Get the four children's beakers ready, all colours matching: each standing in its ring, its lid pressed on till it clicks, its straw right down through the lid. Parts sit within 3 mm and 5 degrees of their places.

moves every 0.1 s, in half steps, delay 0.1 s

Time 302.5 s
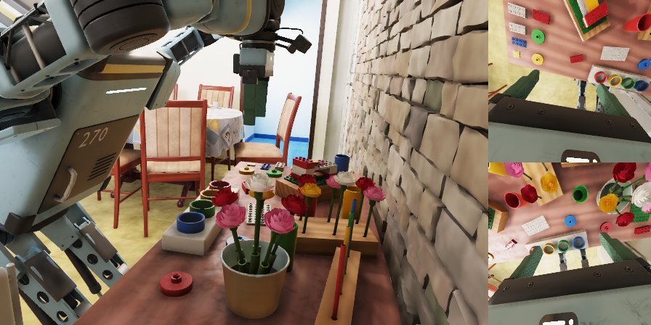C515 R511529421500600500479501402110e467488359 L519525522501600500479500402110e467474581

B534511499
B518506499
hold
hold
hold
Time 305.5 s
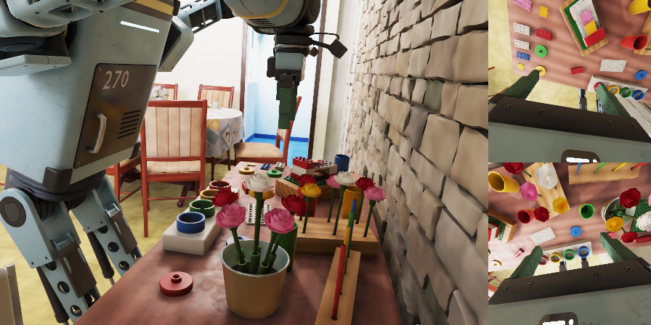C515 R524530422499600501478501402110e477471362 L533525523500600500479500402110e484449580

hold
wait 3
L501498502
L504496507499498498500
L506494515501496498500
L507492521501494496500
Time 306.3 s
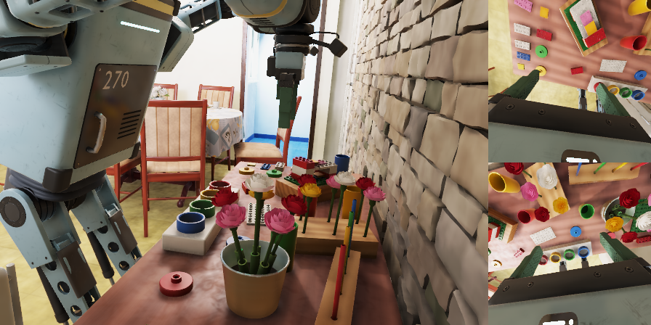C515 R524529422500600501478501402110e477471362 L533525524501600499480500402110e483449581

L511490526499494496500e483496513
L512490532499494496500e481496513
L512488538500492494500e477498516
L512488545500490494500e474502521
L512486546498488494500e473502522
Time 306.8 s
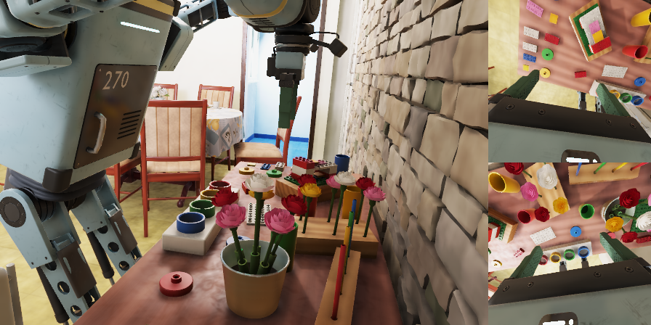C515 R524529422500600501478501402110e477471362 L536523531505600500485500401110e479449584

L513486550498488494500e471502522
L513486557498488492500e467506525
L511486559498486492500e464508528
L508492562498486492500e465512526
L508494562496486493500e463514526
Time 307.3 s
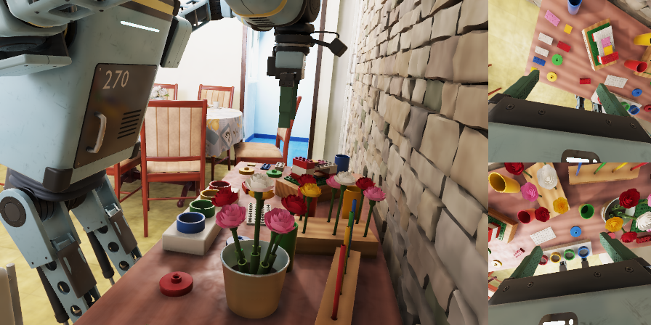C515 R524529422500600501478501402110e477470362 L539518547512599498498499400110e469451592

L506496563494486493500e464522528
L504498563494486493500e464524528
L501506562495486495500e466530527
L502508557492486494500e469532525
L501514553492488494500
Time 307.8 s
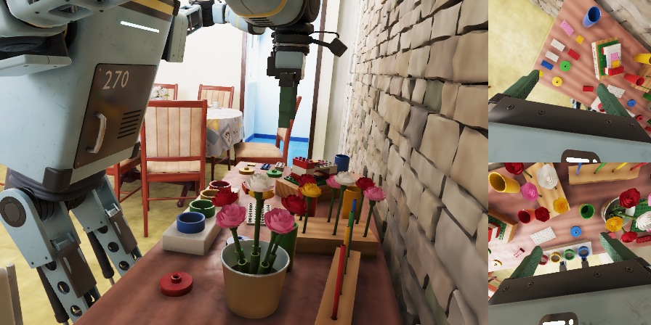C515 R524529422500600501478501402110e477470362 L540518563518598495510493401110e461457598

L500518549493490496500
L500524541491490496500
L503528534491492496500e484546517
L505532526491494498500e491552515
L506536517489496499500e497552511
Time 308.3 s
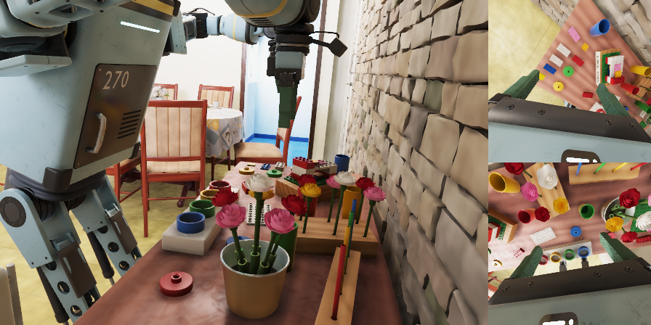C515 R524529422500600501478501402110e477471362 L541524575523597489519484403110e454468604

L511538510489498499500e502550508
L515540500491502498500e509550504
L518538491493504498500e511546501
Re500500500 L522538482491506498500e520548497
L525534477493506498500
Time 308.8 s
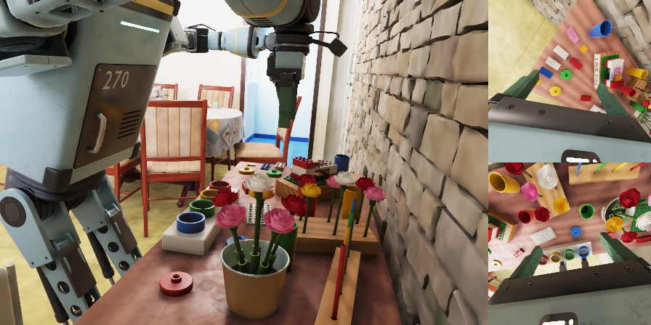C515 R524529422500600501478501402110e477471362 L544534577524595480519475405110e456482606

L527530470495508497500
L530528463498510499500e534532489
L533522459498512499500
L539516453499514496500
L539512451501516496500e548518477
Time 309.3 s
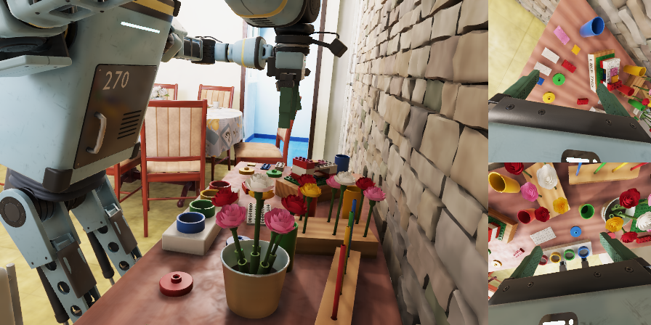C515 R524529422500600501478501402110e477471362 L551542569524593474511470405110e463492603

L534508454503514497500e542506479
L536502454505514497500e542498479
L532504457507514496500e545502476
L532494457507514496500e540492477
L529492460508512498500e539488475
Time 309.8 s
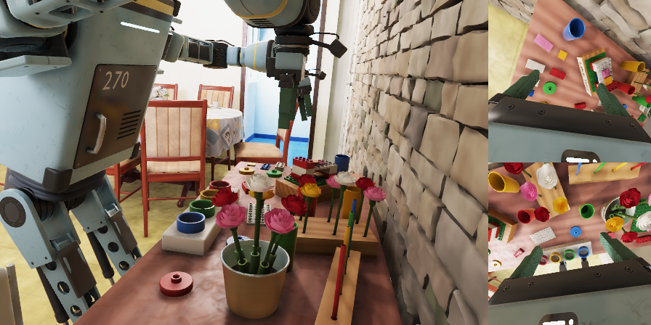C515 R524529422500600501478501402110e477470362 L562544555523594474495474404110e478494596

L526492464510510497500e537486476
L524490467510510497500e533482477
L522488472510508497500e531480477
L520486474510508497500e529478478
R500500500 L517486479512506497500e527476478
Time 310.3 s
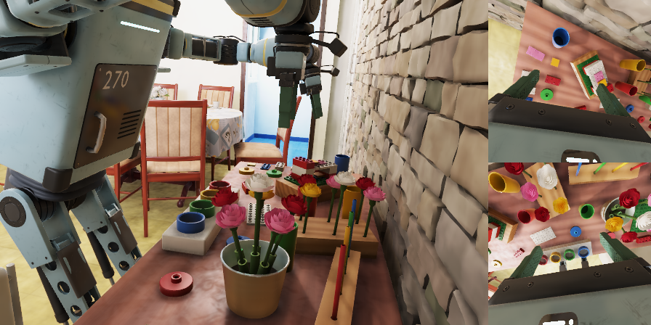C515 R524529422500600501478501402110e477470362 L568541546523595480486483403110e487489589

L516486483512506499500e524478479
L515484488510506499500e518476483
L514486492510504497500e515478486
L513484493510502497500e513478486
L511484495510502497500e511480487
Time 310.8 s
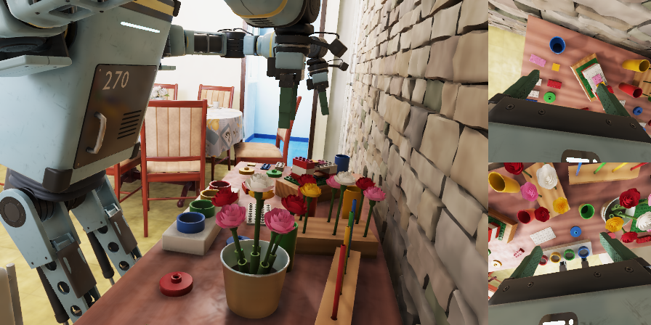C515 R524529422500600501478501402110e477471362 L572538543523596487481492402110e491484585

L509486496508502498500e508484490
L508490500506502498500e504482493
L506492500506502498500
L504492499
L502494499502500499500
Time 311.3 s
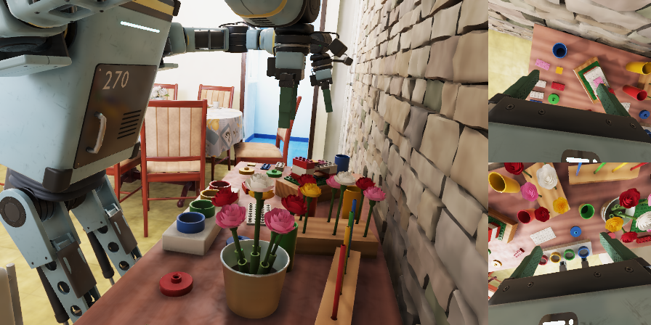C515 R524529422500600501478501402110e477470362 L575534542525597494479499402110e493479583

hold
hold
hold
R499516482500488500500 L509520504
R501532463500478500468 L520544507500500500468
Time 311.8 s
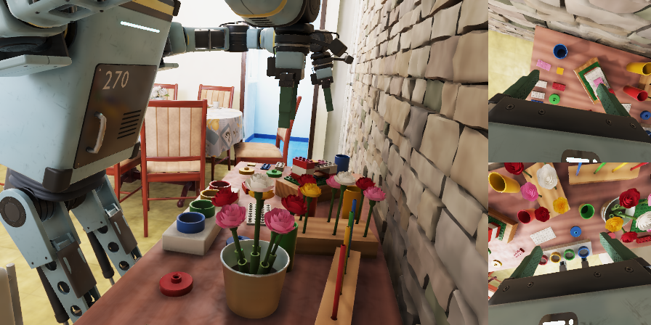C515 R524529422500600501478501402110e477470362 L575533542525597494479500402110e494479582

R501546446500470500500 L533566508
R500550442498466499500 L540576510e524524473
R500556442498466501500 L543584516502500499500e528528466
R501558448500468500500 L543586516e531536461
R501572463500478500500 L543588514e528544458
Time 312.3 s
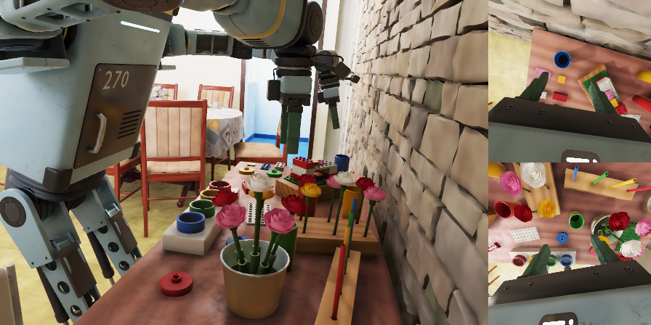C515 R524541409500600500505500400078e473477353 L584551544525597495479500402078e499485576

R499584482 L542580512e529544451
R499592496500498500500 L534562512
R500592500 L523544509
R500578500 L511524503
R499556498 L504508501
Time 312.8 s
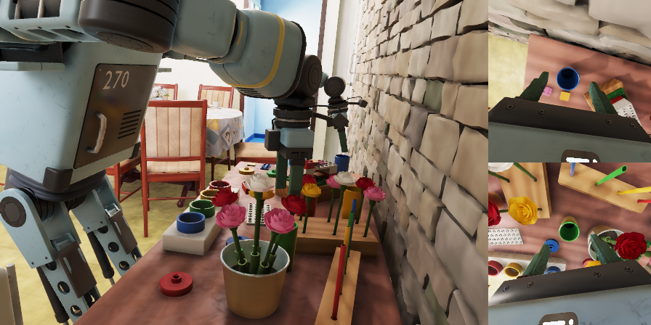C515 R524563404500600500515500401078e472489351 L593570548525597495479500402078e506496565

R500528500499500498500
hold
hold
R500500500
R500502500
R500510500
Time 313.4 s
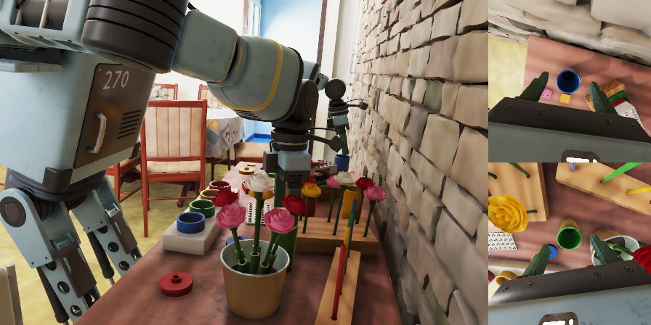C515 R524571404501600500515500401078e473493352 L594571548525597495480500402078e507497564

R501518502
R501526502
R500528500
R498524501
R500516500
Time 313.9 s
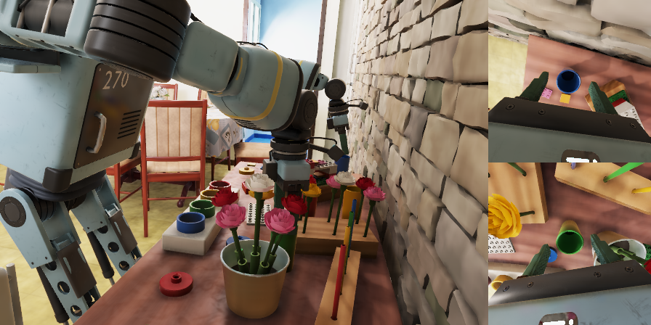C515 R524576404500600500515500401078e473496353 L594571548525597495480500402078e507497564

hold
R500502500
R500500500500498500470
hold
hold
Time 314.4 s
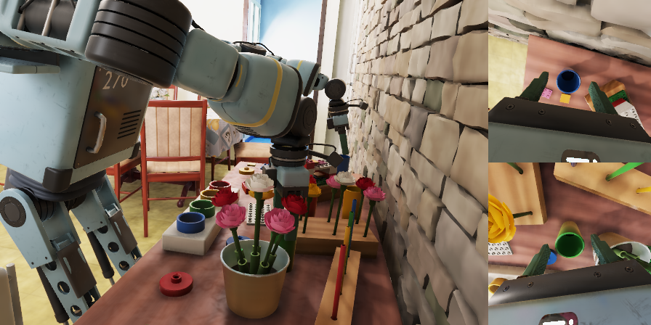C515 R524578404501600500515500401077e473497353 L594571548525597495480500402078e507497564

hold
hold
R500500500500500500495
R500496500
R500476500e501480498
R499452502
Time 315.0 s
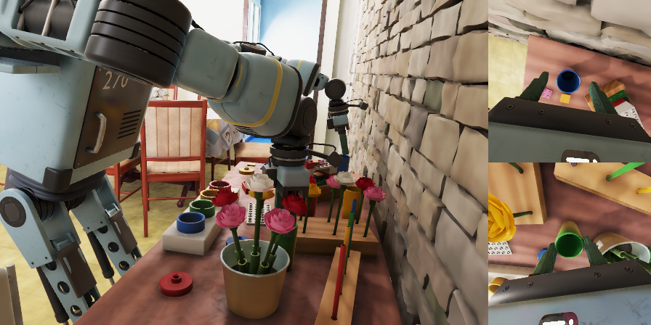C515 R524577404500600500515500401051e473497353 L594571548525597495480500402078e507497564

R495434512
R490430523
R478446541
R466466558
R451482573
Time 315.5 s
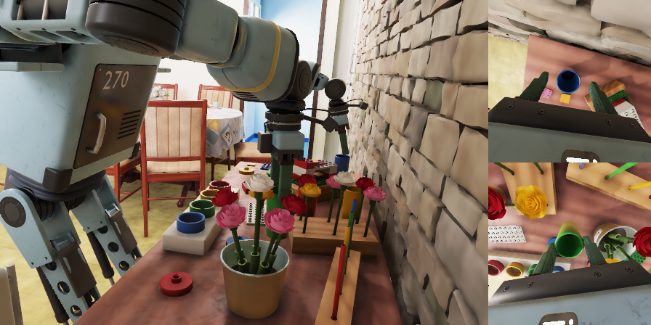C515 R520562411501600500515500401051e474488353 L594571548525597495480500402078e507497564

R440490580
R433496577
R428496572e518492530
R421496564501502502500e516492529
R416494559e516496529
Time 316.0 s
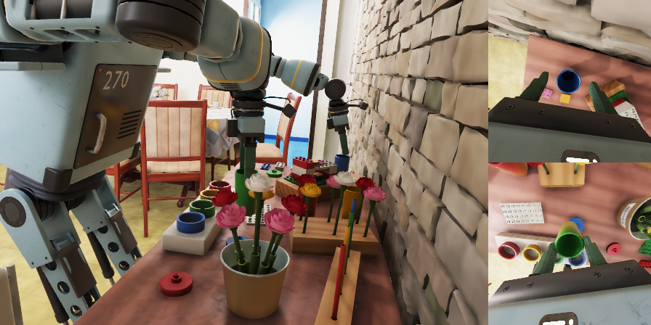C515 R501560432501600500515499401051e479486362 L594571548525597495480500402078e507496564

R414496551e515500527
R416496542e513500528
R429496531
R449496519
R471500509
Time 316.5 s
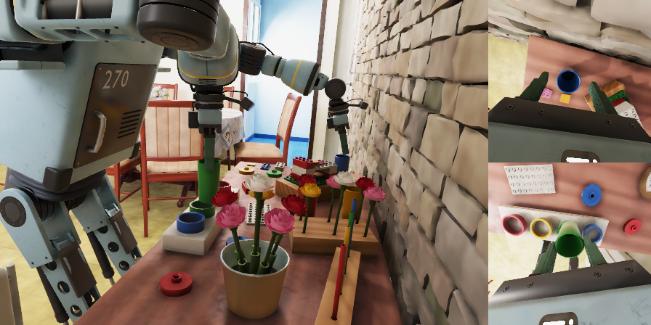C515 R482558442501600500515500401051e482486367 L594571548525597495480500402078e507496564

hold
hold
R500500500
L500502500
R501508502 L498508501
R503516503 L498518501
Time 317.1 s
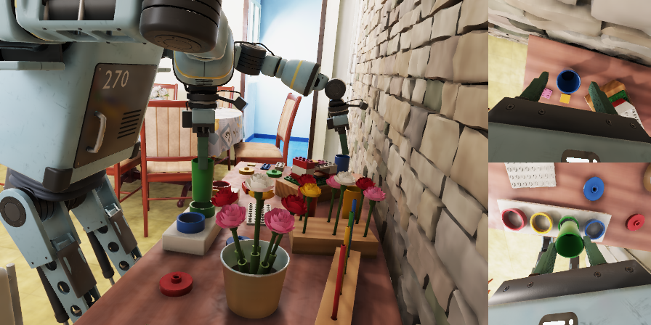C515 R480559443500600500515500401051e482486369 L594571548525597495480500402078e507497564

R503526503 L498522501
R501530502 L498524501
R500532500 L498526501
R500530500 L498528501
R500522500 L499524498
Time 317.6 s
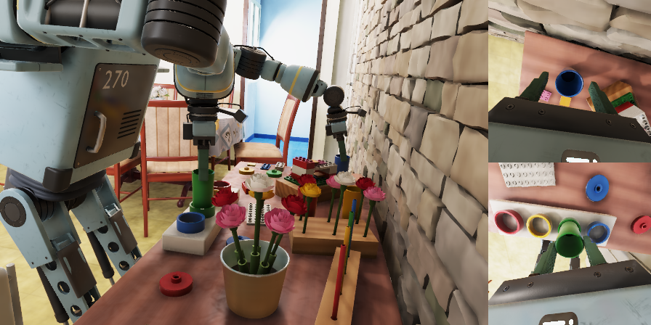C515 R480567443500600500515500401051e483492370 L593578548525597495480500402078e507501562

R500512500 L502518499
L500514500
R500506500 L500512500
hold
hold
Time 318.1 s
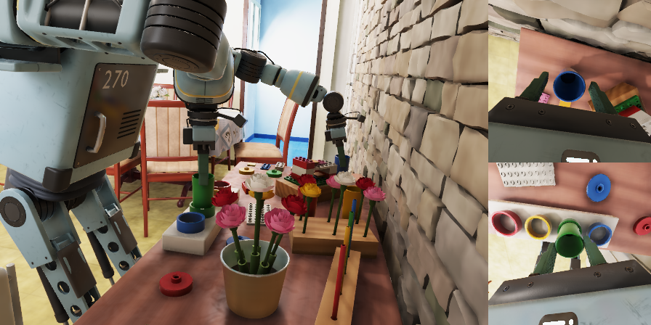C515 R481568444500600500515500401051e483492370 L593582548525597495480500402078e507503561

hold
R499506498500500500513 L500500500500500500470
hold
R500504500
hold
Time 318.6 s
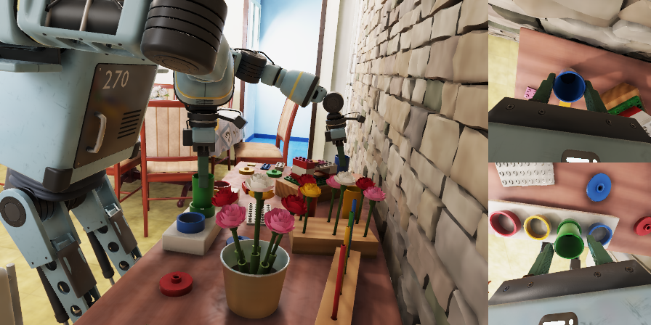C515 R481569443500600500515500401064e483493370 L593582548525597495480500402051e507503561

hold
hold
R499474496 L500474500500500500495
R497448490 L498446499
R490438470 L489424488
R482446447 L475422474e484446541
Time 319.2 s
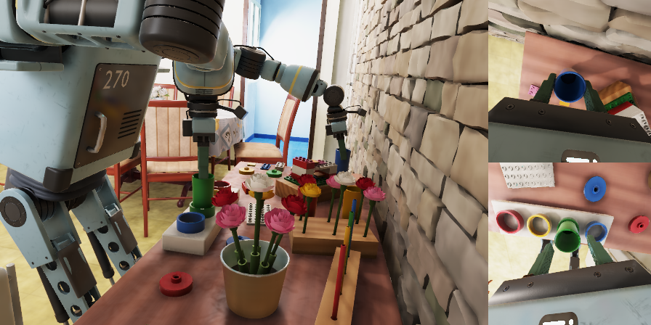C515 R480561442501600500515500401064e482490368 L593574547525597495480500402051e506500563

R479462419e454466419 L463416460e480442542
R478478400501500502500e436474403 L455416454e479448538
R482486391e418484397 L454418450e481456530
R487490388e406490398 L452430448e483464523
R496488387 L445446440e486472518
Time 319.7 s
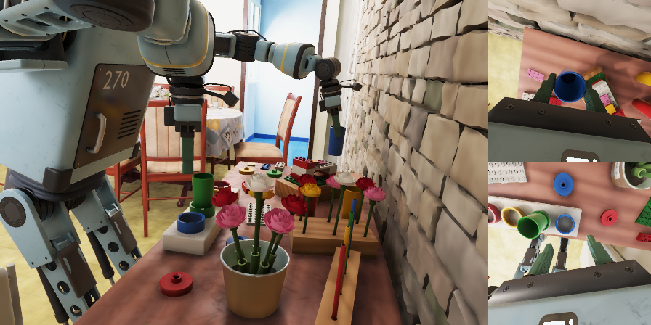C515 R475554418500600500515500401064e468482346 L582552536526597495479501402051e501486574

R500488386 L434468430e489480513
R506486387 L430480423e492486508
R513486389 L428484422e498488501
R519488390 L426492422e504490493
R524490395 L426496420e509490487
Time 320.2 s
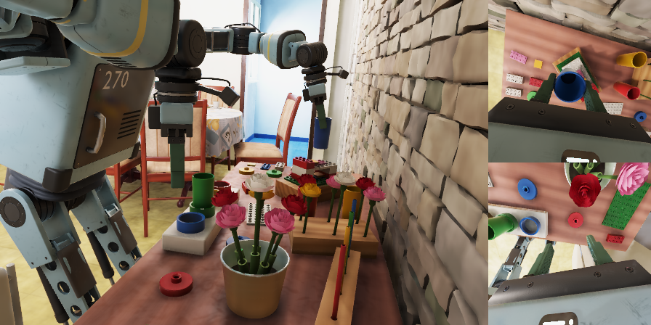C515 R476550388500600500515500401064e439481326 L564545517526597495479501402051e499481576

R522492416 L426498420e513492480
R517494440 L426498420e518492473
R512494468 L428496420e521490468
L426500420e526492458
L426498420e529494451
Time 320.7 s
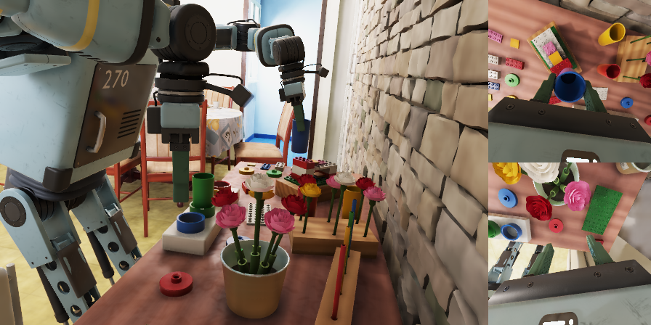C515 R481549371500600500515500401064e424481321 L544544495526597495479501402051e503478570

L426496420e529490445
L426496422e529490437
L426496420e529490428
L428498420e528490423
L428498420
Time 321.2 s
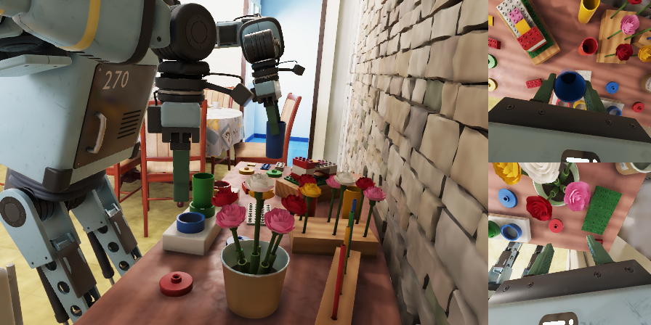C515 R481548371500600500515500401064e425482321 L524543474525597495479501402051e511476555

L426496422500500500500
L426496420
L428496420
L428498420e504494396
L426498420e495492392
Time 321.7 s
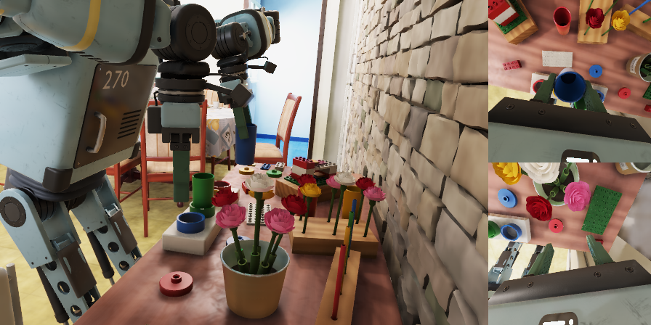C515 R481549371500600500515500401064e425482321 L504542452525597495479500402051e516475529

L426496420499500498500e488496391
L428496422e481498395
L430502423e476504399
L439518431e473514410
L449542445e474528424
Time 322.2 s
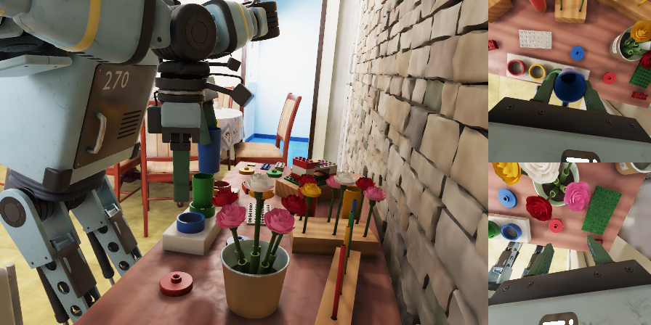C515 R481548371500600500515500401064e425482321 L484542431526597495480501402051e512474500

R500500500 L466564463e479538443
L480576478
L492570492
R500500500 L498556499
L500532500
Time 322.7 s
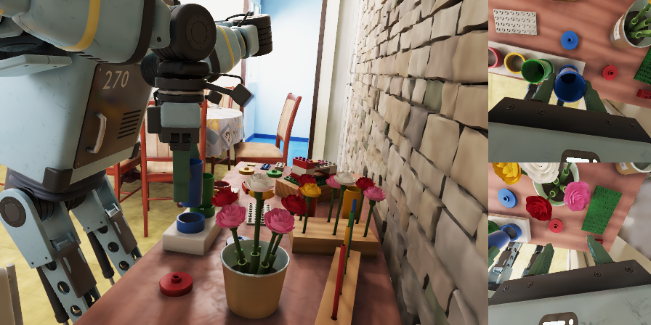C515 R481548371500600500515500401064e425482321 L477559424525597495480501402051e507484487

hold
hold
hold
L499508498
L501516496
L501526496
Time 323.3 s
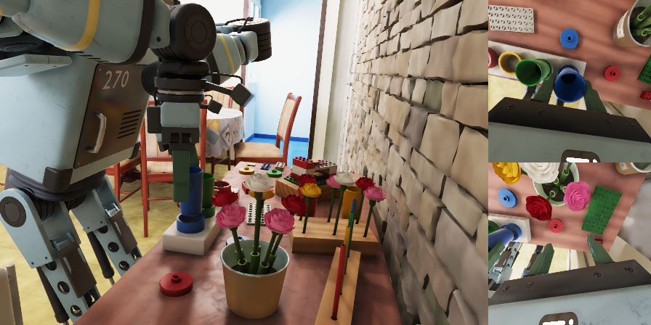C515 R481548371500600500515500401064e424482321 L477563424525597495480500402051e507487486

L499532498
L500534500
L500530500e497512495
L500520500
L500512500
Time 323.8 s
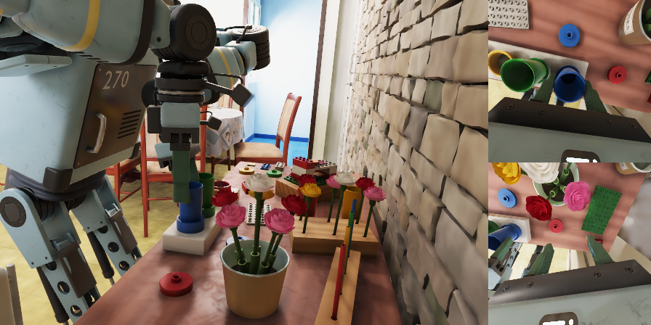C515 R481549371500600500515500401064e424482321 L477571423525597495480500402051e506492485

hold
L501508502500502500513
hold
hold
hold
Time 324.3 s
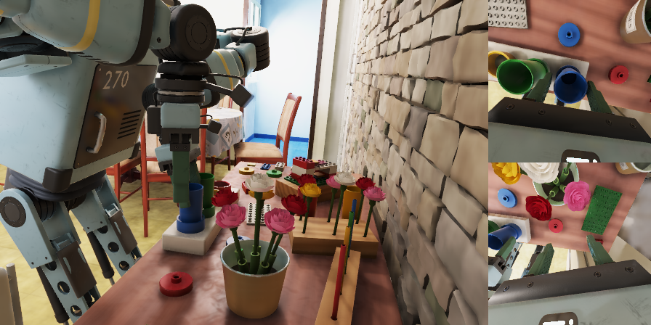C515 R481549371500600500515500401064e424482321 L477573423525597495479500402064e506492485

L500494500
L499472498
L502448499
L514434507501498502500
L529432517501498504514
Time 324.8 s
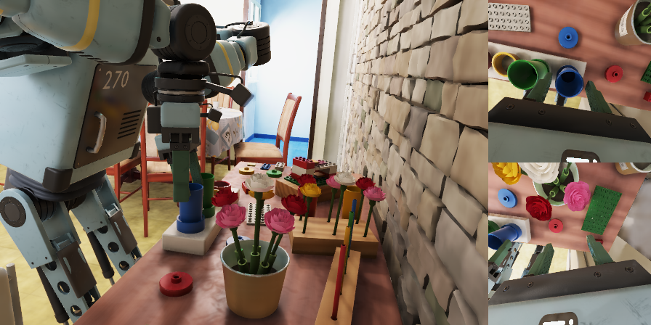C515 R481548371500600500515500401064e424482321 L478563424525597495479500402064e507487487

L551448530502498506500e525464556
L570470540502496508500e529474571
L584482546503496510500e528486584
L592488551503496510500e524494587
L594490552501496510500e520496584
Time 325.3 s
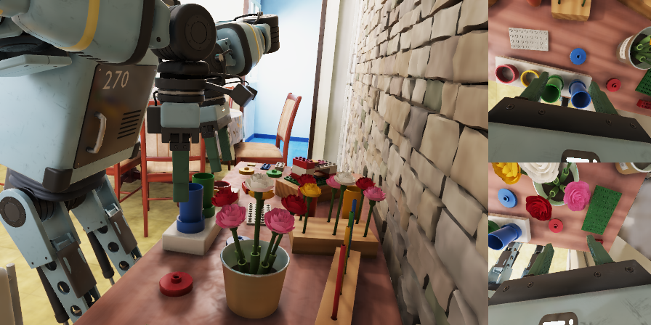C515 R481548371500600500515500401064e424482321 L495554433519598497481500402078e513482501

L594492552501496510500e514498579
L594486552503496510500
L594486550503496510500
L594492550503496510500
L594490550503496510500
